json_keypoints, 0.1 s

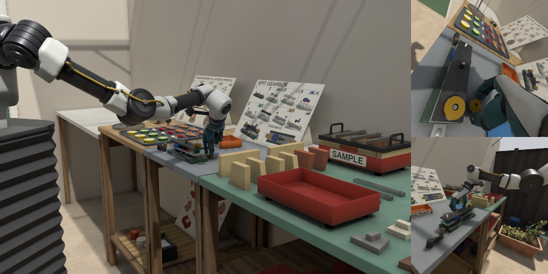R 580 -456 26, 0 0 -100, 84 54 0, 37, tips 15 21 125, 24 73 125, 6 72 125, -10 40 66, -21 39 59. Base. Camera -783 -1009 386, 90 38 -20, 38 -92 -1
{"arm": {"points": [580.5, -456.5, 145.7, 556.6, -471.6, 25.7, 604.2, -440.7, 25.7], "thumb": [14.8, 20.7, 124.7], "index": [23.8, 72.7, 125.3], "middle": [6.1, 72.4, 125.4], "ring": [-9.6, 40.3, 65.8], "little": [-21.0, 39.2, 59.4]}, "base": [0.0, 0.0, 0.000]}

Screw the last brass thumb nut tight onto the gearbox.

{"arm": {"points": [581.2, -455.9, 135.3, 561.7, -468.3, 15.3, 600.9, -442.9, 15.3], "thumb": [14.8, 26.7, 124.7], "index": [23.8, 67.7, 125.3], "middle": [6.1, 67.4, 125.4], "ring": [-9.7, 40.5, 65.8], "little": [-20.8, 39.2, 59.5]}}
